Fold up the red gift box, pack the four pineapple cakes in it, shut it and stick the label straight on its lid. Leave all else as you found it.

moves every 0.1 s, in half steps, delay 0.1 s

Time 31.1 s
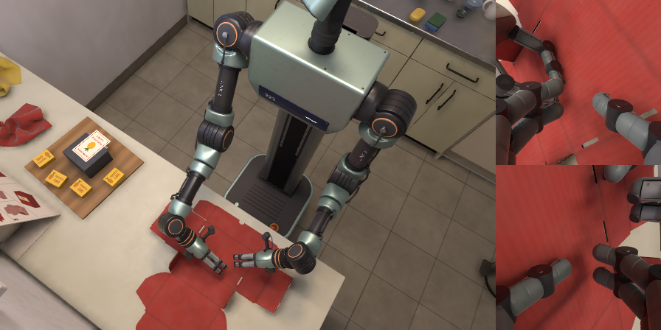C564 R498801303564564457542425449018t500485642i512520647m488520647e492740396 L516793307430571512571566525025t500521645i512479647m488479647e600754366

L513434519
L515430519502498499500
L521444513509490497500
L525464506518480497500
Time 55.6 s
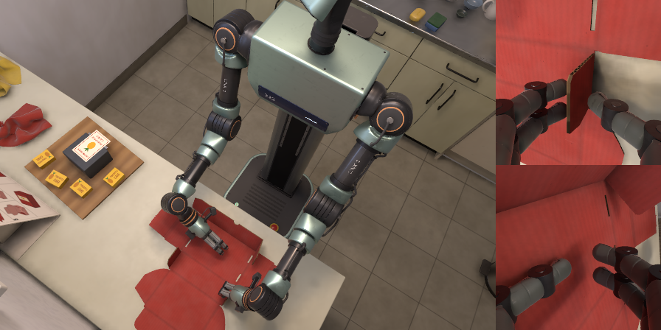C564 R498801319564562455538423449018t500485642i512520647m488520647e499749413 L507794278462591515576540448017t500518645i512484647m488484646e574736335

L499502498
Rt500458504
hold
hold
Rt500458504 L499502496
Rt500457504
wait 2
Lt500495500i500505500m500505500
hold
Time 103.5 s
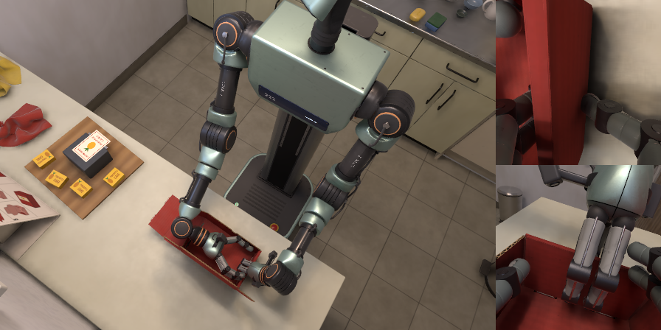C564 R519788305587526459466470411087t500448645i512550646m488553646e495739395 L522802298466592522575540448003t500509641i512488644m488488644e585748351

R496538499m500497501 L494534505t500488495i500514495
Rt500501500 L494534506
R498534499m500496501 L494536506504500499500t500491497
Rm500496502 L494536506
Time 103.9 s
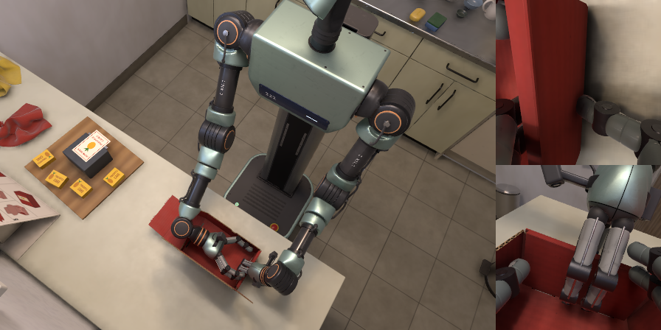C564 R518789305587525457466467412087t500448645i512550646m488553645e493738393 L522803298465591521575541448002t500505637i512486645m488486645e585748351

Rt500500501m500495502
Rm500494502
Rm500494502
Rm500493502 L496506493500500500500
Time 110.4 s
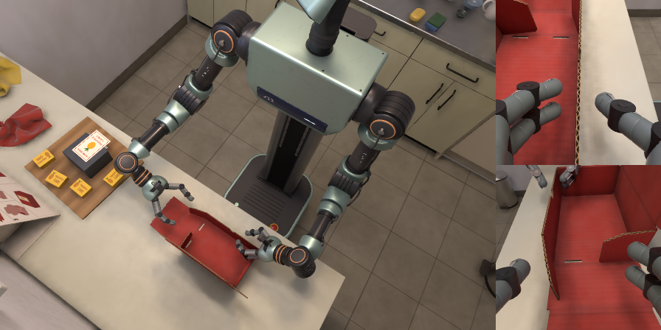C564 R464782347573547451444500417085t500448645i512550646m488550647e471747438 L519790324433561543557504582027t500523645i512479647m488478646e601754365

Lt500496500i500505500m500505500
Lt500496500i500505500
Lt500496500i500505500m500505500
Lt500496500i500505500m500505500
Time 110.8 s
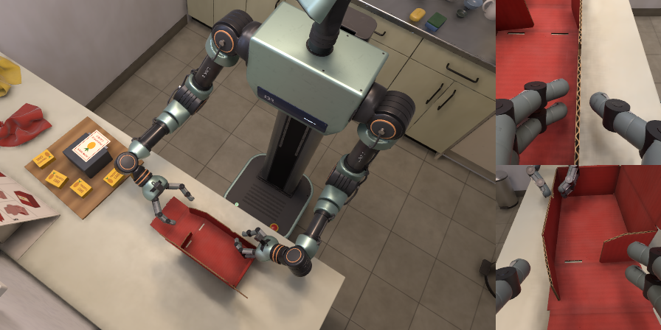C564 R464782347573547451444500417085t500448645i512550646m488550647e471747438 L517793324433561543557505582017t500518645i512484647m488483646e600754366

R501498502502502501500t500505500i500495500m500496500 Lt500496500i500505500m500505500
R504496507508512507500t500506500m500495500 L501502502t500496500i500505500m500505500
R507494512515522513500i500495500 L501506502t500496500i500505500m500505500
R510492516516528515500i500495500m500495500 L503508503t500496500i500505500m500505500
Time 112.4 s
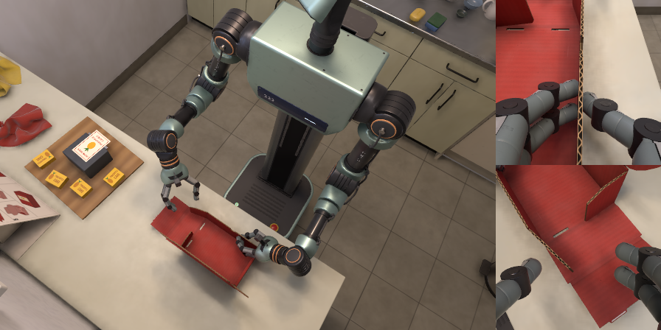C564 R467781353526579444409500458065t500458645i512540646m488540647e487751455 L518795325433561543557505582000t500508644i512494646m488494646e600754366

hold
R506532500504500501500
R509564497507500504500
R507566485507500504500
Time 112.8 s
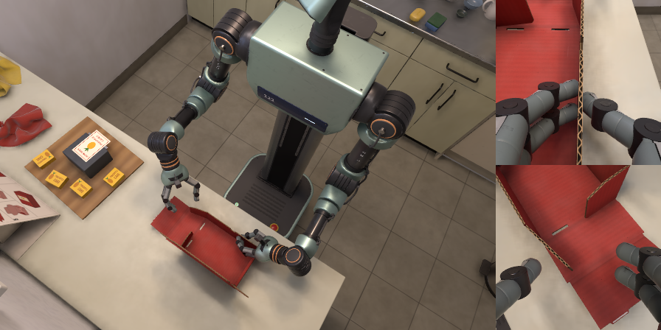C564 R467785353526580445409500458065t500458645i512541646m488541647e488751455 L518795325433561543557505582000t500508644i512494646m488494646e600754366

R497546474505500504500
R489522467
R486510464
R486506462500496500500
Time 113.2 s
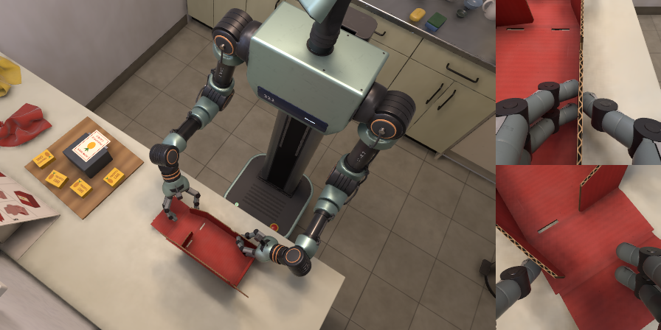C564 R466794348524582448409500458066t500458645i512541646m488541647e493753447 L518795325433561543557505582000t500508644i512494646m488494646e600754366

R493506460500490500500
R499506456500480500500
R507504456500474500500
R522498463496472499500
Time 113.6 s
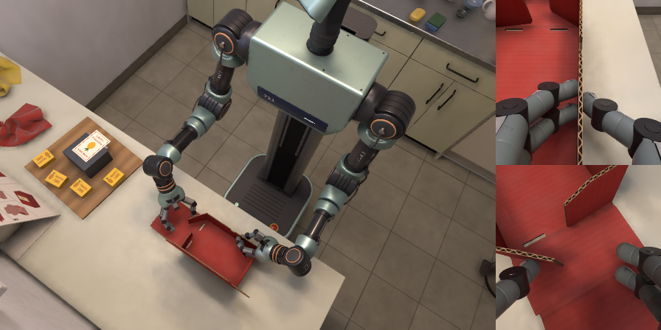C564 R465795339530582451414500449067t500457645i512541646m488541647e491753437 L517795325433561543557505582000t500508644i512494646m488494646e600754366

R535492469493470496500t500501501
R542492471492470493500
R543494469492470493500
R543500469490472491500
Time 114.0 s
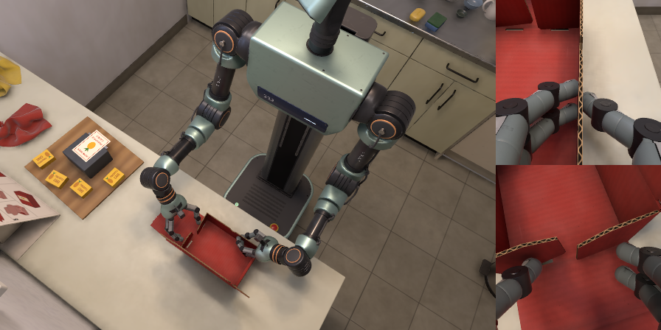C564 R472795333543579455427500432065t500459646i512541646m488541647e490752427 L518795325433561543557505582000t500508644i512494646m488495646e600754366

R541504469490476491500
R542508471493480489500
R543510469492484491500
R544510472492490491500t500499499
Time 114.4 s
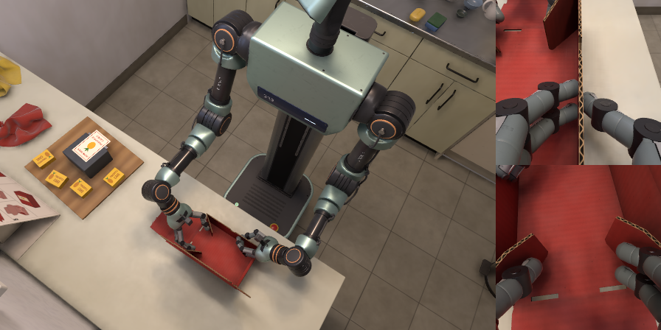C564 R481796326555572459440500420065t500459646i512541646m488541647e491750418 L518795324433561543557505582000t500508644i512494646m488495646e600754366

R537504476494496492500
R507476496t500498499
R473444519
R454424534501500504500t500499500
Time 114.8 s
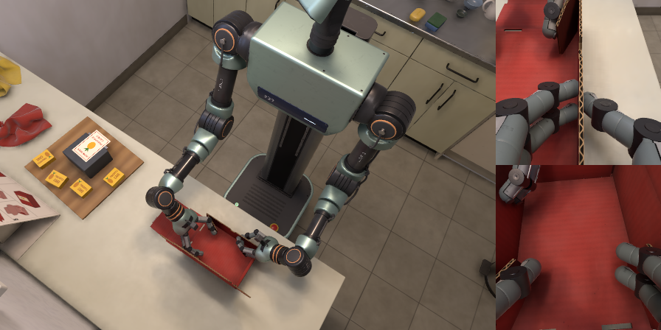C564 R485793323560568458442500418066t500458645i512541646m488541647e493749414 L518795324433561543557505582000t500508644i512494646m488495646e600754366

R452422535500496506500
R456440528492484512500
R460464521482472518500
R461476517475466522500t500501500
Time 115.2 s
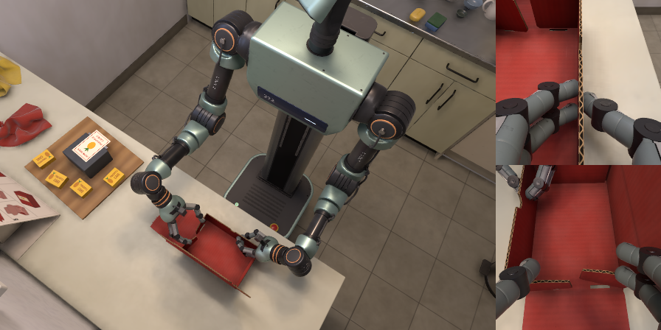C564 R475780329558571460448493415066t500457645i512541646m488541647e486749419 L518795324433561543557505582000t500508644i512494646m488495646e600754366

R461480517475464522500
R463482518475464522500
R463484518475464522500
R464484516475466522500
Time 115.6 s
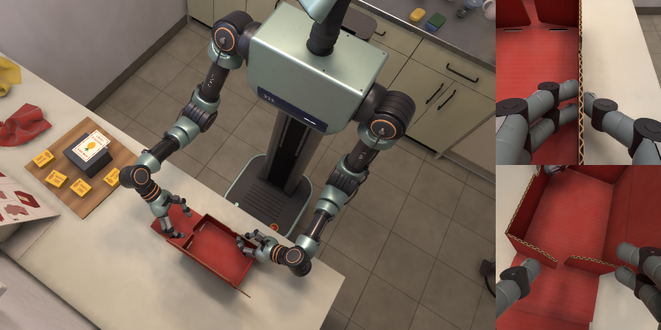C564 R467776333556573461474471408066t500458645i512541646m488541647e479748420 L518795324433561543557505582000t500508644i512494646m488495646e600754366

R463482518475466522500
R465486519475466520500
R464492521475464520500
R465510525475464522500
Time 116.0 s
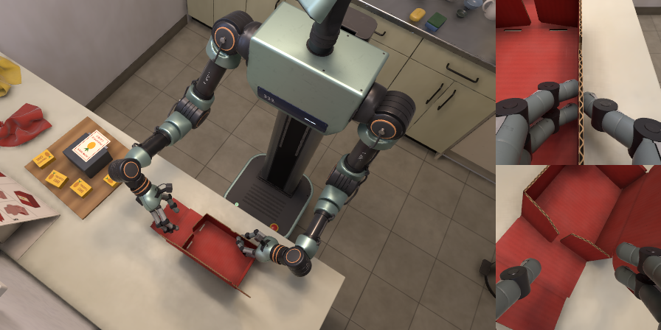C564 R459773336555574461503452412066t500458645i512541646m488541647e472746423 L518795325433561543557505582000t500508644i512494646m488495646e600754366

R468528530475464522500
R471542535475464520500
R472546537475464520500
R472546537475464520500
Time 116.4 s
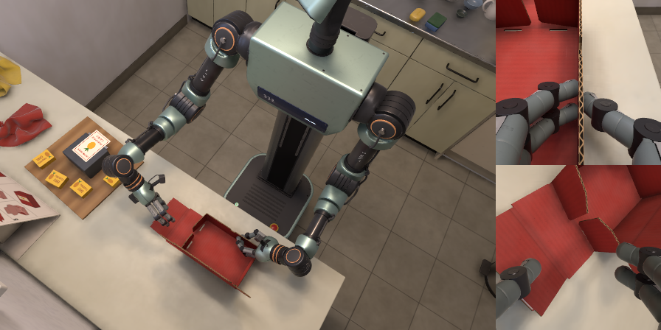C564 R452780343554575462532440426066t500458645i512541646m488541647e468745428 L518795325433561543557505582000t500508644i512494646m488495646e600754366

R472544535475464520500
R470546537475464522500
R473544534477466520500
R483526522485478514500
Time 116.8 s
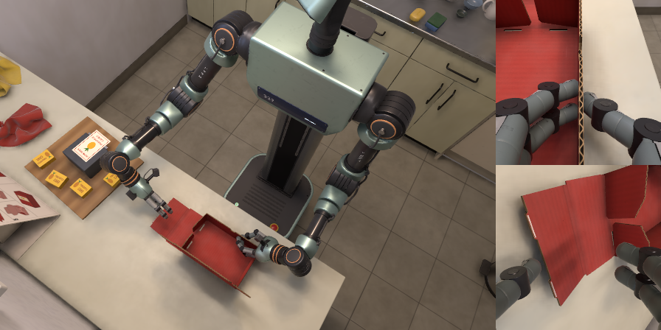C564 R446790350553576463557435449066t500458645i512541646m488541647e466744433 L518795325433561543557505582000t500508644i512494646m488495646e600754366

R495508509
hold
hold
R502504499t500504500i500496500m500496500
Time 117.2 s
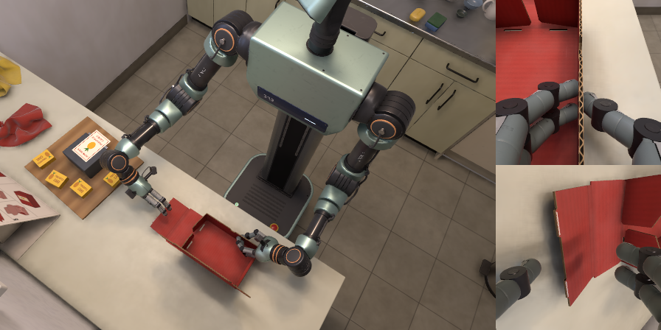C564 R445792352552577463563436456066t500458645i512541646m488541647e465744435 L518795325433561543557505582000t500508644i512494646m488495646e600754366

R504510495500498500500t500512500i500488500m500488500
R506514494t500512500i500488500
R506512495500498500500t500503500i500498500m500497500
R503514497500498500500t500511498i500491499m500491498
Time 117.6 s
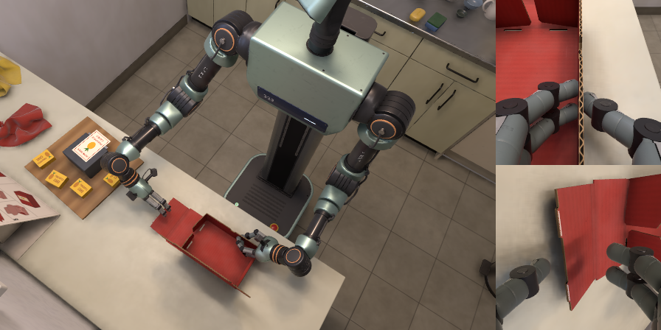C564 R445795351553577463563436457046t500468645i512531647m488531647e466744433 L518795325433561543557505582000t500508644i512494646m488495646e600754366

R502514494t500502500i500498500m500497500
R504514495500498500500t500512497i500490498m500490498
R508512494t500499501i500500501m500501501
R523506486t500498501m500501500
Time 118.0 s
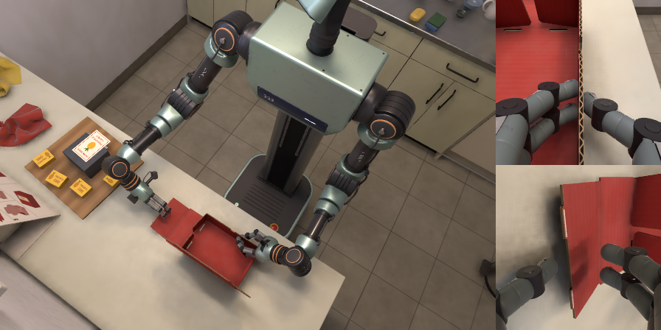C564 R446798350554576464564436457033t500475644i512526646m488525646e466744431 L518795325433561543557505582000t500508644i512494646m488495646e600754366

R539500474i500503501m500503501
R547494468
R544486472
R536468478499500498500
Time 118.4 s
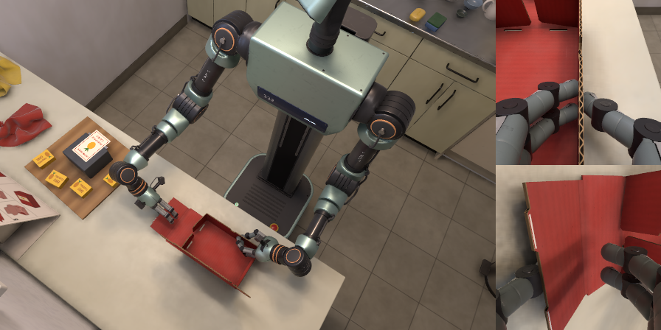C564 R453798345553577464564436458039t500471645i512528647m488528647e470746428 L518795325433561543557505582000t500508644i512494646m488495646e600754366

R530452484497500495500
R531438482493500489500
R536432478488500484500
R544432472486500479500
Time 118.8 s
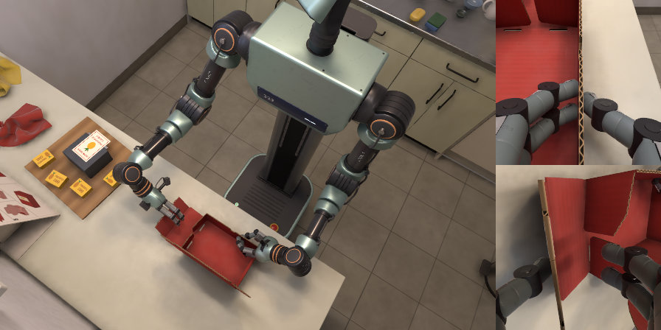C564 R459788340557573462560431459041t500469646i512528647m488528647e473747427 L518795325433561543557505582000t500508644i512494646m488495646e600754366

R552440468484500476500t500502500
R559450464484500476500t500503500
R563462459484500476500
R565478457486498479500
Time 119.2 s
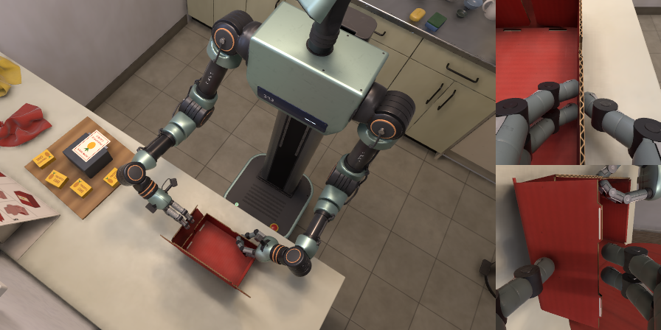C564 R470776333567559455549419467041t500470646i512528647m488528647e476748425 L518795325433561543557505582000t500508644i512494646m488495646e600754366

R555490464487500481500
R504498499491500487500t500502499
R447502538
R415506560
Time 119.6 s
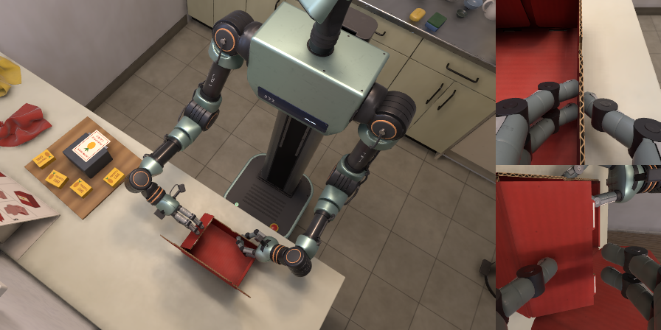C564 R476774329573547451539412474038t500473645i512528647m488528647e480749423 L518795324433561543557505582000t500508644i512494646m488495646e600754366

R410508562t500499500
R413512559t500498500
R415516558
R415524558
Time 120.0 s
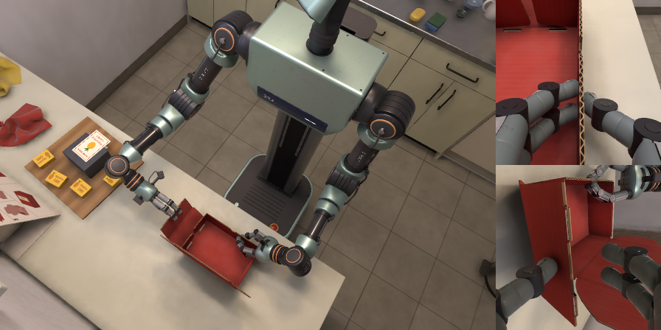C564 R457776342573547451539412474039t500472645i512528647m488528647e467744431 L518795325433561543557505582000t500508644i512494646m488495646e600754366

R426534551t500499501
R460556528
R494572506
R512552495
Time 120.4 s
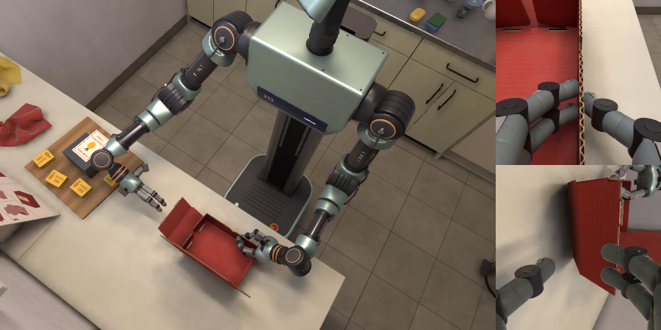C564 R445786350574546451539411474040t500471646i512528647m488528647e459740432 L518795325433561543557505582000t500508644i512494646m488495646e600754366

R507520498
hold
hold
R521498487
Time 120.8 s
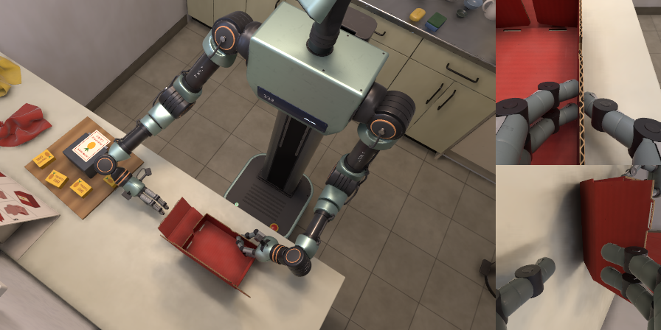C564 R446790350574547451539412474040t500471646i512528647m488528647e460740429 L518795325433561543557505582000t500508644i512494646m488495646e600754366

R540498472
R550498465
R550496465
R549488469
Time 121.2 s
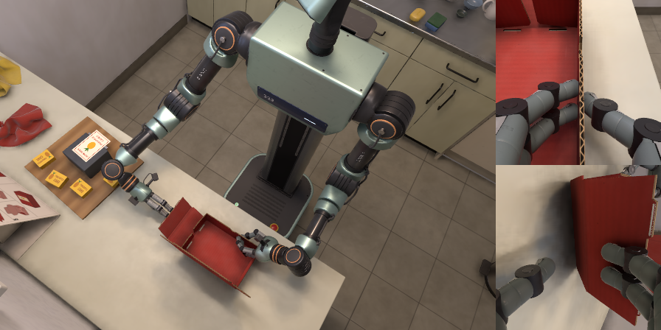C564 R453790344573547451539412474040t500471646i512528647m488528647e464742428 L518795325433561543557505582000t500508644i512494646m488495646e600754366

R549480469
R547480470
R549482471
R551486470
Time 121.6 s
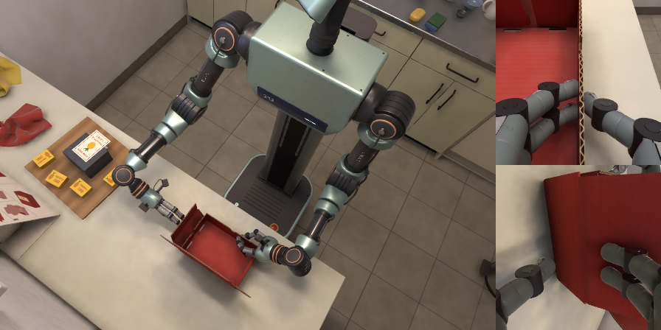C564 R463787338573547451539412474040t500471646i512528647m488528647e470745426 L518795325433561543557505582000t500508644i512494646m488495646e600754366

R552490468
R545494470
R536498478
R522498488
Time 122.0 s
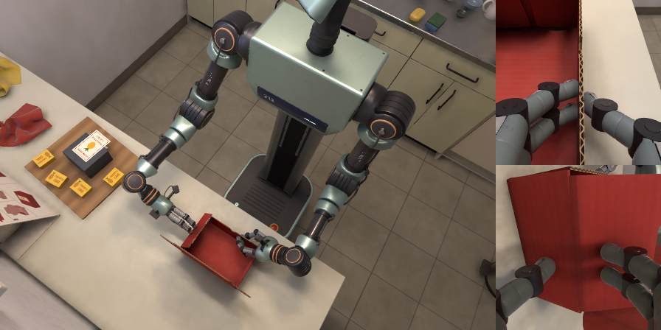C564 R472786331573547451539412474040t500471646i512527646m488528647e476747424 L518795325433561543557505582000t500508644i512494646m488495646e600754366

R511500497
hold
R502500501
R502500501501498502500t500505500i500497501m500496500
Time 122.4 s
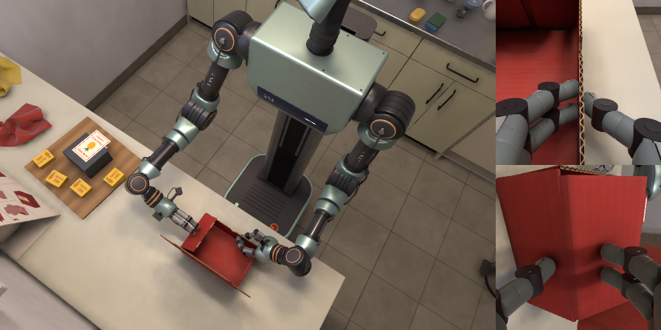C564 R474786330573547451539412474040t500471646i512528646m488528647e478748423 L518795325433561543557505582000t500508644i512494646m488495646e600754366

R504502499509498513500t500504499i500498500m500497500
R507504496516500524500t500512497i500491498m500491498
R509506497518500529500t500520493i500483495m500484495
R509508497518500529500t500514495i500487496m500487496
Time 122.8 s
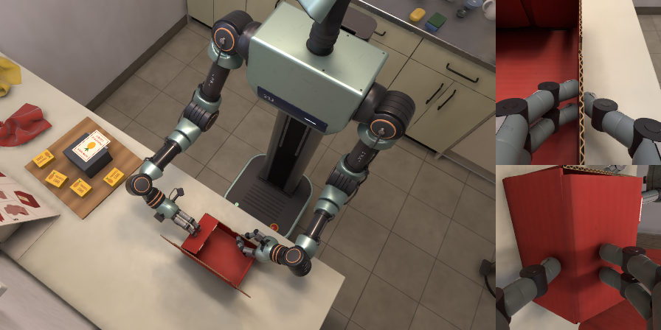C564 R475787330568558455548418468030t500478644i512525646m488525646e480748421 L518795325433561543557505582000t500508644i512494646m488495646e600754366

R510512495519500527500t500505499i500494499m500494499
R510518495518500524500t500497501i500501501m500501501
R510526495513500521500t500494502i500503501m500502501
R512534495511500518500m500502501
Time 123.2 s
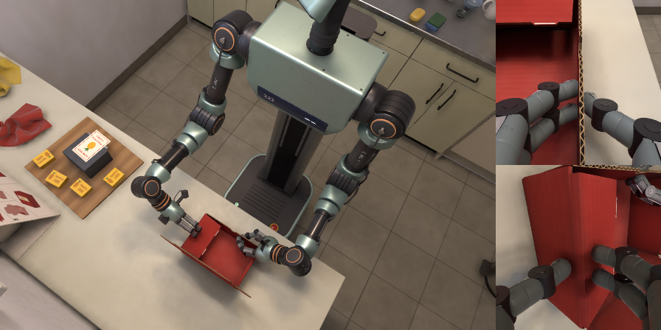C564 R475789330556574463562433459019t500484642i512520645m488520645e485749418 L518795325433561543557505582000t500508644i512494646m488495646e600754366

R509538497514500521500
R507534498518500524500t500499501m500499500
R509528497516500524500t500501500
R509522497513500521500t500504500i500497500m500496500
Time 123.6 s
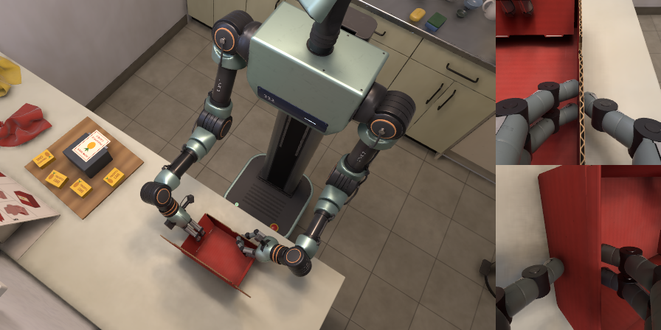C564 R476796329544585471571447453028t500478644i512523646m488523646e491749414 L518796325433561543557505582000t500508644i512494646m488495646e600754366

R507514498509500513500t500505499i500496499m500496499
R504508499t500506499i500495499m500495499
Rm500495499
Rt500503500i500497500m500496500
